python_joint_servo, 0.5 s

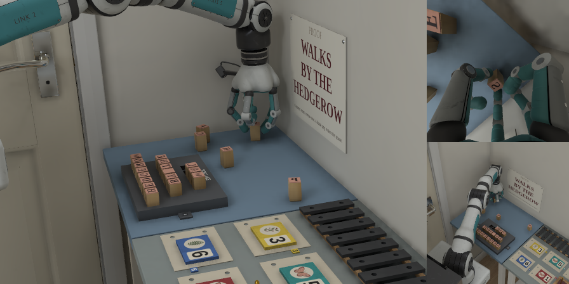R joints -22 73 40 0 67 47, 748 276 33, 1 0 -100, 90 -43 1, 27, tips 0 -28 147, 26 -9 108, 11 15 147, -11 15 146, -26 -8 108. Torso joints 670. Camera 107 -1126 559, 33 88 -34, 93 -37 -6
arm.servo_j([-0.382, 1.267, 0.695, -0.002, 1.172, 0.827])
arm.gripper.move(0.027)
arm.move_thumb(0.000, -0.028, 0.147)
arm.move_index(0.026, -0.009, 0.108)
arm.move_middle(0.011, 0.015, 0.147)
arm.move_ring(-0.011, 0.015, 0.146)
arm.move_little(-0.026, -0.008, 0.108)
torso.move(0.670)

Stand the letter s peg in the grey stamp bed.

arm.gripper.move(0.003)
arm.move_thumb(0.000, -0.018, 0.145)
arm.move_middle(0.004, 0.006, 0.145)
arm.move_ring(-0.006, 0.006, 0.146)
arm.move_little(-0.026, -0.008, 0.109)
